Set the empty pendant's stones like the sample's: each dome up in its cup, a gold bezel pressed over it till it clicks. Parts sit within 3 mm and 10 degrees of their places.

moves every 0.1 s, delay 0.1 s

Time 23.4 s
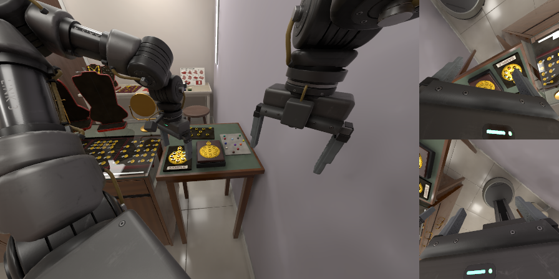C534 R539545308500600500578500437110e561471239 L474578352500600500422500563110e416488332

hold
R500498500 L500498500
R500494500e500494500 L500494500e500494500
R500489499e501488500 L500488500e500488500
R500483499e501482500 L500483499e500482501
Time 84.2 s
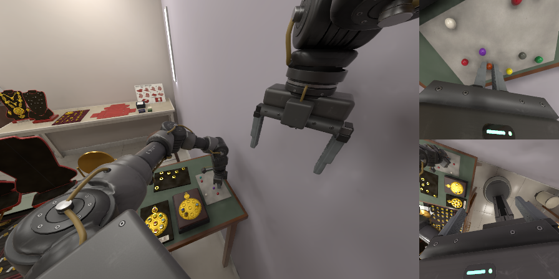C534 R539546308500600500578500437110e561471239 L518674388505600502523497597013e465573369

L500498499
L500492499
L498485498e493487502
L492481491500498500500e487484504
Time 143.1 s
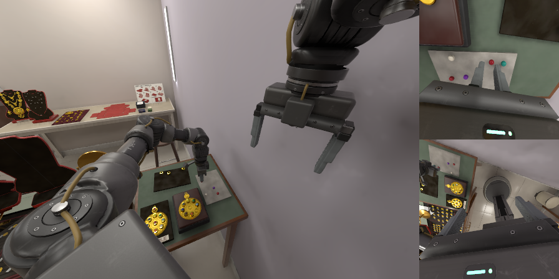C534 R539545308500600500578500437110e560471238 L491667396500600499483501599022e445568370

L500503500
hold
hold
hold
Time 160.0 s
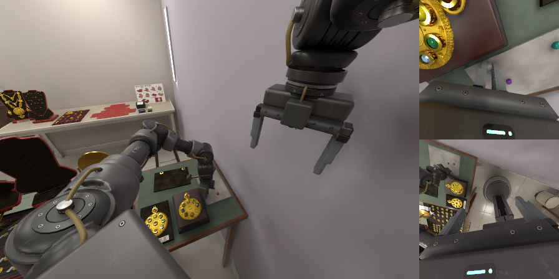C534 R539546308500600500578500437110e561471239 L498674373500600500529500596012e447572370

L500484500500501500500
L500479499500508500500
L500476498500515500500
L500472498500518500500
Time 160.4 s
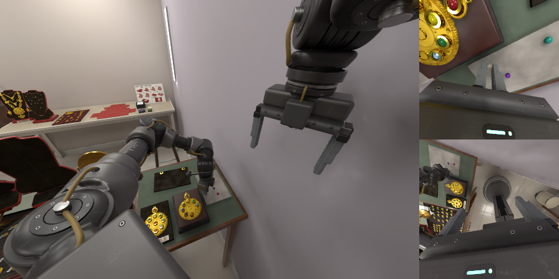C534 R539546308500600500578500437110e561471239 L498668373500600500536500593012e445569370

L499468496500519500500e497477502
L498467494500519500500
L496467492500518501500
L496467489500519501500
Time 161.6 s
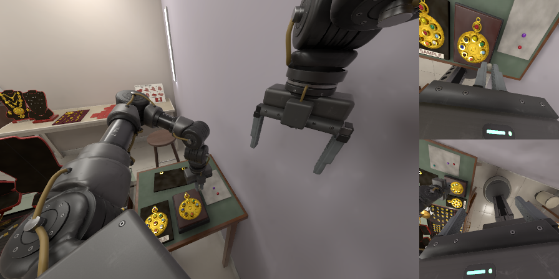C534 R539545308500600500578500437110e561471239 L490637354500600501593500537012e437544369

L493525481500518500500
L495531487500519500500
L497532491500519500500
L498531494500518500500
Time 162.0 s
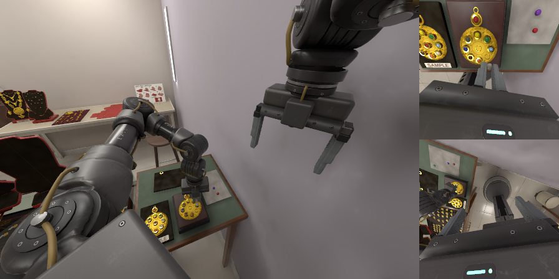C534 R539545308500600500578500437110e561471239 L488648347500600500599500511012e439550370

L499528496500519500500
L499521498500519500500
L500514499500517499500
L500507500500511499500
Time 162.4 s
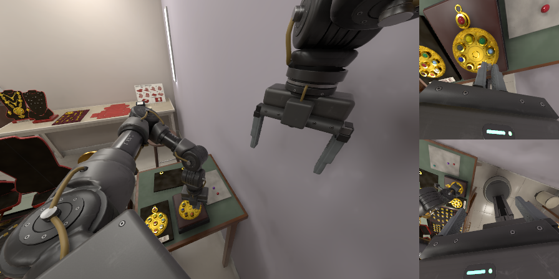C534 R539545308500600500578500437110e561471239 L487658345500600500599500483012e441558370

hold
hold
hold
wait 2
L500499500
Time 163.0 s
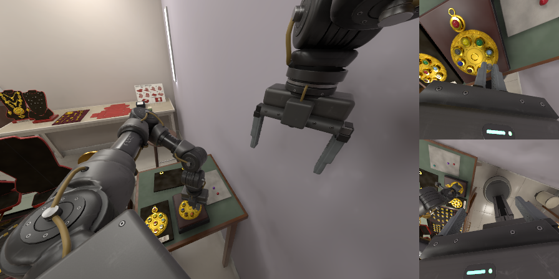C534 R539545308500600500578500437110e561471239 L487659346500600500597500477012e440560370

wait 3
L500505499
L500510499
L500511499
L500508500
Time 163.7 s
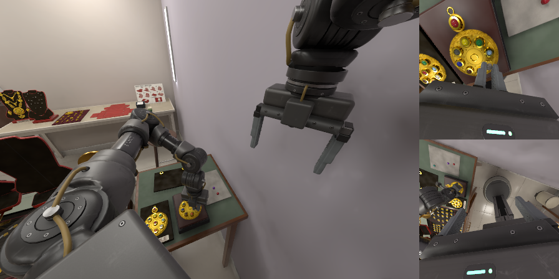C534 R539545308500600500578500437110e561471239 L487661345500600500597500477012e441561370

L500505500
L500503500500500500510
L501502499500500500506
hold
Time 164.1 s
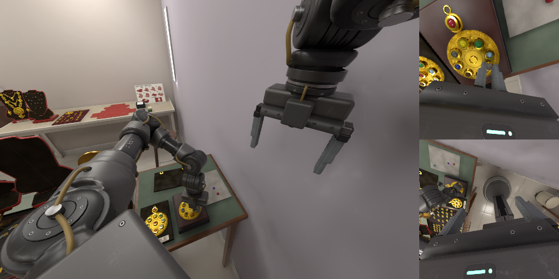C534 R539545308500600500578500437110e561471239 L487664345500600500597500477012e441563370

L500500500
hold
hold
hold
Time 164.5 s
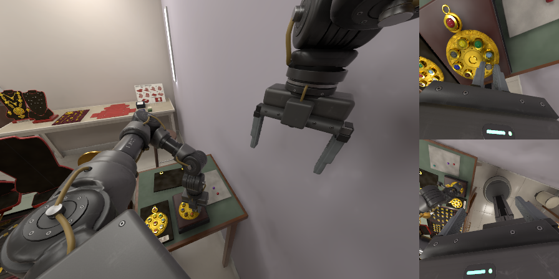C534 R539545308500600500578500437110e561471239 L487664345500600500597500477018e441563370

L500493500
L500486502500500500511
L496483512
L491485524
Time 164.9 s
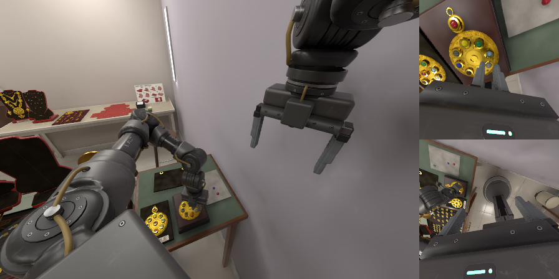C534 R539545308500600500578500437110e561471239 L487660346500600500597500477019e440561370

L486490537
L483494545
L481497549
L482500550
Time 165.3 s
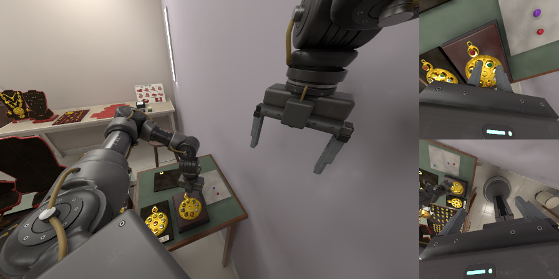C534 R539545308500600500578500437110e561471239 L481657362500600500597500477029e430557368

L482502549e489496497
L482504549
L482505549
L482507548
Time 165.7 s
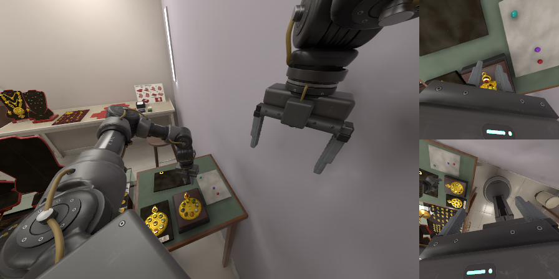C534 R539545308500600500578500437110e561471239 L474658383500600499597500477029e424556367

L482509548
L482510548
L483512548
L483513547
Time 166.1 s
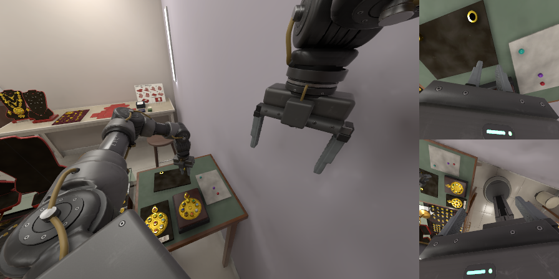C534 R539545308500600500578500437110e561471239 L466662403500600499597499477029e428558367

L485515543
L486515539
L490514528
L494511517
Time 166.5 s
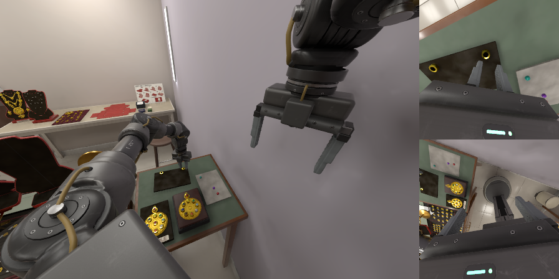C534 R539545308500600500578500437110e561471239 L460667420500600499597499477029e439565370

L498506508
hold
hold
hold
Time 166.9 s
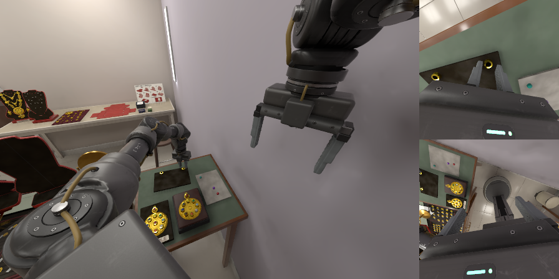C534 R539545308500600500578500437110e561471239 L459670423500600500597500477029e445569370

hold
L499506500
L499512499
L499511499
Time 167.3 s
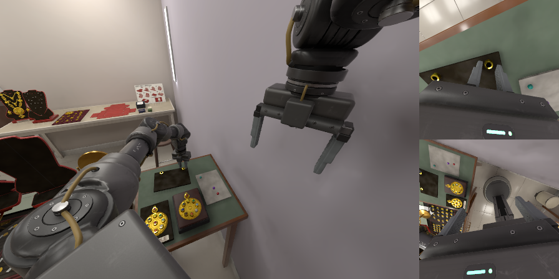C534 R539545308500600500578500437110e561471239 L459671423500600500597500477029e445570370

L500506500
hold
L500501499
hold
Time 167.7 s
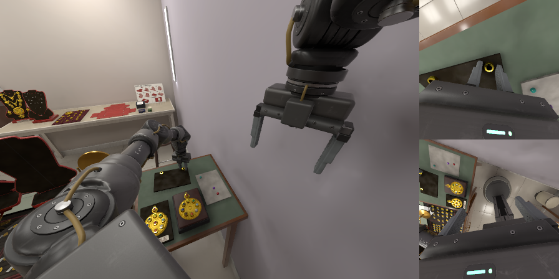C534 R539545308500600500578500437110e561471239 L459674423500600500597500477029e447572369

L500500499500500500471
hold
hold
hold
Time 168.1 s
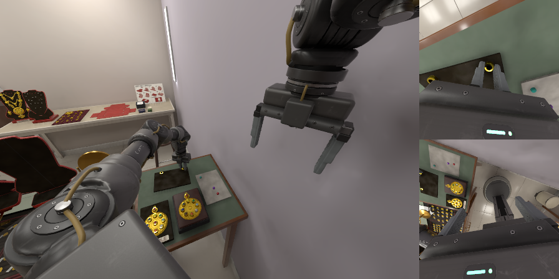C534 R539545308500600500578500437110e561471239 L459674423500600500597500477020e446572370

L500495500
L500488500
L503483494
L507480482
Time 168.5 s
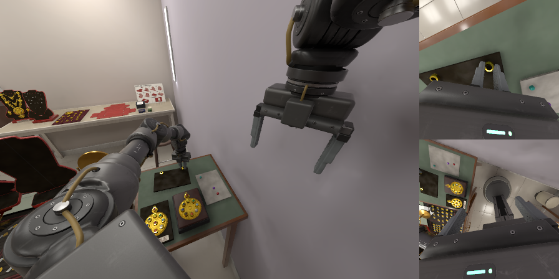C534 R539545308500600500578500437110e561471239 L459671423500600500597500477020e445571370

L511480470500501500500
L514480460
L517482454499501500500
L518484452499501500500
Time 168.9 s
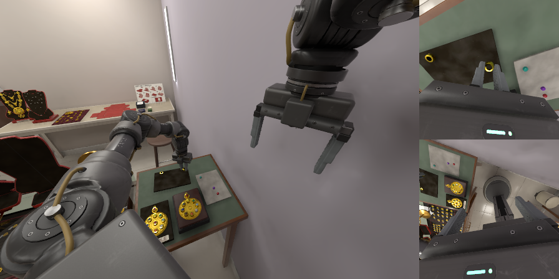C534 R539545308500600500578500437110e561471239 L463663410500600501597500476020e433562369

L519487451499502500500
L519489451
L518490451499501500500
L518491451499501500500
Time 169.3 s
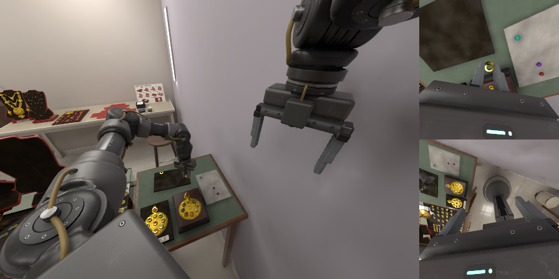C534 R539545308500600500578500437110e561471239 L471657390500600501597500474020e424558366

L518492451
L519494450499501500500
L519496450499502500500e514498505
L519498450
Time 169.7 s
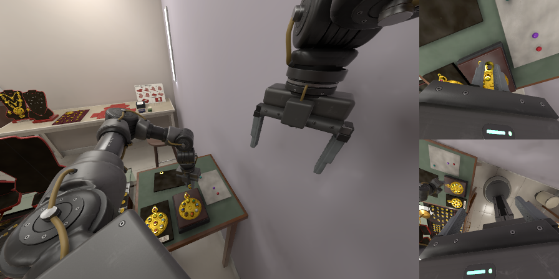C534 R539545308500600500578500437110e561471239 L478654370500600500596500473020e424558366

L518501452500501500500
L517505455500501500500
L514507464499501500500
L509508475
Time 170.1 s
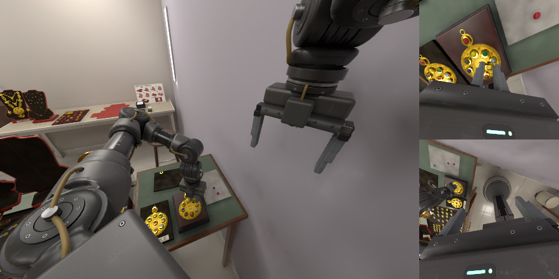C534 R539545308500600500578500437110e561471239 L485655351500600501596500471020e433559369

L505507487
L501504494
hold
hold
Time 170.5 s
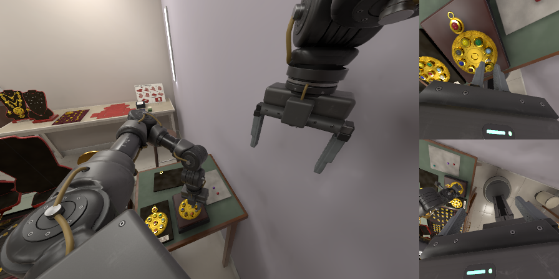C534 R539545308500600500578500437110e561471238 L487657345500600500596500471020e438561370

hold
L501507500
L501514500
L500514500
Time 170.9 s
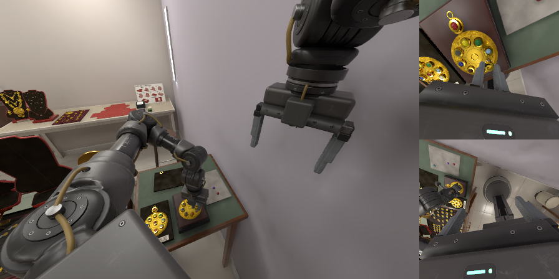C534 R539545308500600500578500437110e561471239 L487659345500600500596500471020e439562370

L500510501
L500506500
L500503499500500500510
L500502499500500500505
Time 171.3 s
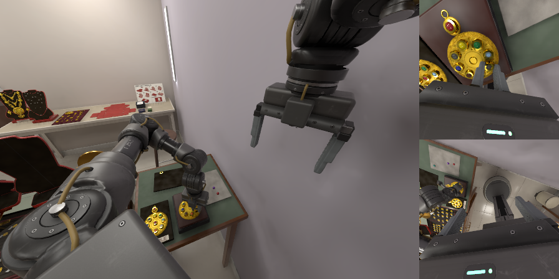C534 R539545308500600500578500437110e561471239 L487663346500600500596500471020e439565370

hold
hold
L500499500
L500493500
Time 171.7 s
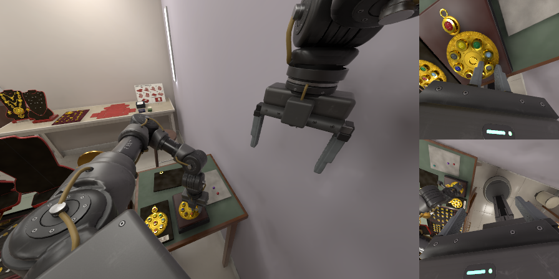C534 R539545308500600500578500437110e561471238 L487663345500600500596500471025e439566370

L500488500
L500491500
L500497499500501500488
hold
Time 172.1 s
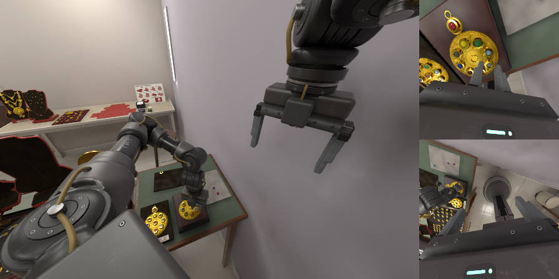C534 R539545308500600500578500437110e561471239 L487660346500600500596500471025e439564370

L500502500
L500504500
L500506500
L500508500
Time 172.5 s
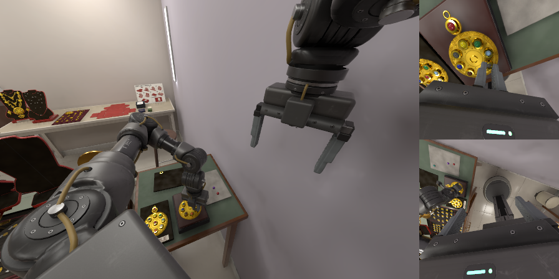C534 R539545308500600500578500437110e561471239 L487661345500600500595500470013e439564370

L500509500
L500512500
L500515500
hold
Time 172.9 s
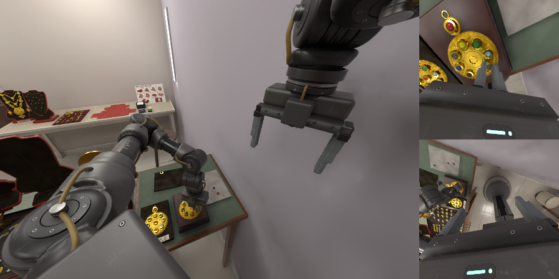C534 R539545308500600500578500437110e561472240 L487662347500600500595500470013e439566371

hold
hold
L500506500e504499500
L500498500e501493501
L500490500e499492500
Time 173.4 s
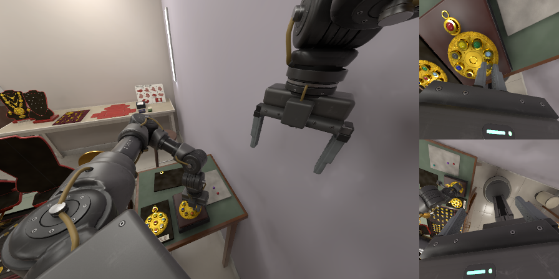C534 R539545308500600500578500437110e561471240 L487662346500600500595500470013e439565371

L502484501500499500509
L510485509
L520490520
L529500530500499500500
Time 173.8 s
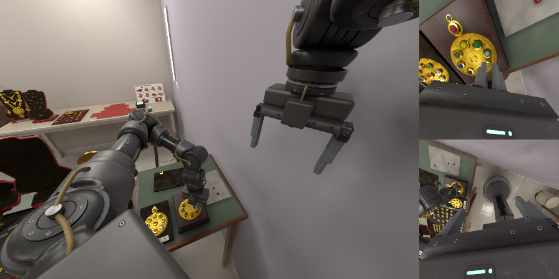C534 R539545308500600500578500437110e561471239 L489658347500600500596500471019e440562370

L535509538
L537515540500499500500
L535518538500499500500e533508501
L532519534501499500500e534507500
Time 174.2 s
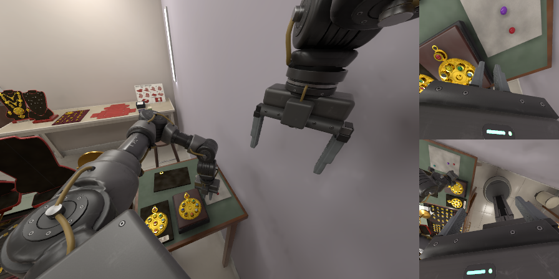C534 R539546308500600500578500437110e561471239 L502661361500600499596500472022e449563371

L528519529501499500500
L520516521
L513513514501499499500
L506508507
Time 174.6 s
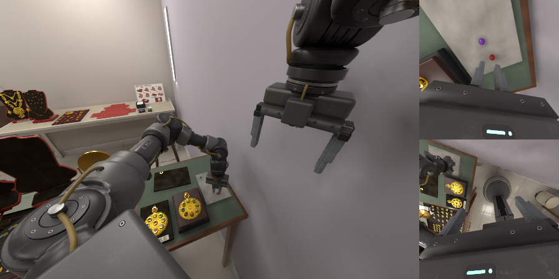C534 R539545308500600500578500437110e560471239 L513668374499600499596500473022e462566371

hold
L500499500500500500500
hold
hold
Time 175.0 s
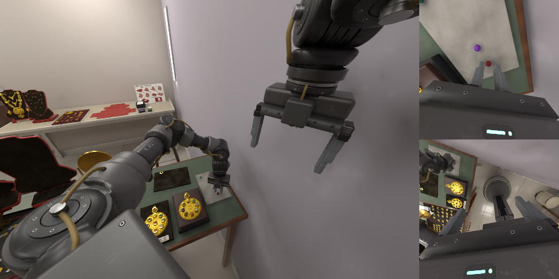C534 R539545308500600500578500437110e561471238 L515670375500600500597500474022e464567370

L499507500
L498512500
L498511499
L500506499
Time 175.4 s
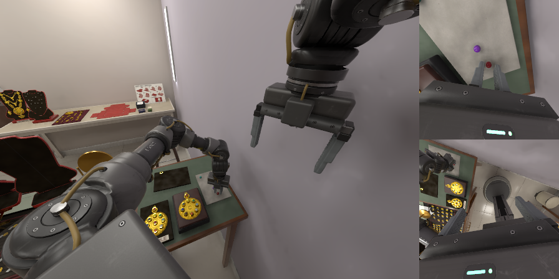C534 R539545308500600500578500437110e561471239 L515672375500600500597500474022e464569370

hold
L500501500
L500500500500500500478
hold
